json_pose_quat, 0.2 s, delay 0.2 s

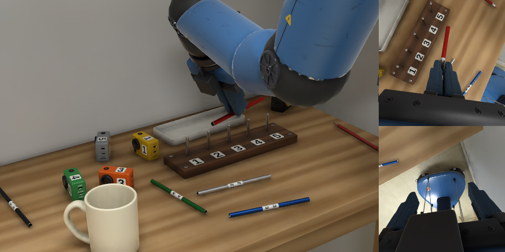R 453 -75 201, 0 0 -100, 0 -100 0, 94. L 621 170 150, 27 -42 -86, -85 -53 -1, 7. Base. Camera -360 541 583, 88 -25 -41, -29 -96 -2
{"right": {"position": [0.453, -0.075, 0.201], "rotation": [0.001, -1.000, 0.000, -0.001], "gripper": 0.094}, "left": {"position": [0.621, 0.170, 0.150], "rotation": [0.123, 0.845, -0.467, 0.230], "gripper": 0.007}, "base": [0.000, 0.000, 0.000]}

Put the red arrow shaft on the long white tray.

{"right": {"position": [0.455, -0.073, 0.200], "rotation": [0.000, -1.000, 0.000, 0.000]}, "left": {"position": [0.623, 0.171, 0.148], "rotation": [0.126, 0.846, -0.466, 0.228], "gripper": 0.000}, "base": [0.042, 0.038, -0.052]}
